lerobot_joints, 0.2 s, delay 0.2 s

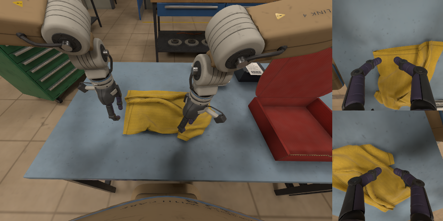R joints 114 10 -103 109 -70 15 54, 344 -77 88, 2 9 -100, -72 69 5, 27, tips 0 -22 146, 0 22 146. L joints 120 20 -116 103 -69 19 -8, 402 184 92, 3 0 -100, 100 0 3, 28, tips 0 23 146, 0 -22 147. Torso joints 422. Base. Head 0 52. Camera 104 0 483, 61 0 -79, 0 -100 0
{"right_j1.pos": 113.8, "right_j2.pos": 9.7, "right_j3.pos": -103.0, "right_j4.pos": 108.8, "right_j5.pos": -69.6, "right_j6.pos": 14.7, "right_j7.pos": 54.2, "right_grip.pos": 22, "right_thumb_x.pos": 0.0, "right_thumb_y.pos": -22.3, "right_thumb_z.pos": 145.9, "right_index_x.pos": 0.0, "right_index_y.pos": 21.7, "right_index_z.pos": 146.3, "left_j1.pos": 119.5, "left_j2.pos": 19.7, "left_j3.pos": -115.5, "left_j4.pos": 103.0, "left_j5.pos": -68.7, "left_j6.pos": 19.4, "left_j7.pos": -8.3, "left_grip.pos": 22, "left_thumb_x.pos": 0.0, "left_thumb_y.pos": 22.6, "left_thumb_z.pos": 146.0, "left_index_x.pos": 0.0, "left_index_y.pos": -22.1, "left_index_z.pos": 147.0, "t1.pos": 421.7, "forward.pos": 0.0, "left.pos": 0.0, "turn_left.pos": 0.0, "pan.pos": -0.1, "tilt.pos": 52.0}

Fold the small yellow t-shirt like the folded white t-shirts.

{"right_j1.pos": 115.5, "right_j2.pos": 8.8, "right_j3.pos": -106.6, "right_j4.pos": 109.8, "right_j5.pos": -69.5, "right_j6.pos": 16.4, "right_j7.pos": 60.0, "right_grip.pos": 22, "right_thumb_x.pos": 0.0, "right_thumb_y.pos": -22.5, "right_thumb_z.pos": 145.9, "right_index_x.pos": 0.0, "right_index_y.pos": 22.5, "right_index_z.pos": 145.7, "left_j1.pos": 119.2, "left_j2.pos": 19.4, "left_j3.pos": -113.9, "left_j4.pos": 106.5, "left_j5.pos": -69.0, "left_j6.pos": 19.7, "left_j7.pos": -4.4, "left_grip.pos": 22, "left_thumb_x.pos": 0.0, "left_thumb_y.pos": 22.1, "left_thumb_z.pos": 145.9, "left_index_x.pos": 0.0, "left_index_y.pos": -22.2, "left_index_z.pos": 146.9, "t1.pos": 422.9, "forward.pos": 0.0, "left.pos": 0.0, "turn_left.pos": 0.0, "pan.pos": -0.1, "tilt.pos": 51.9}
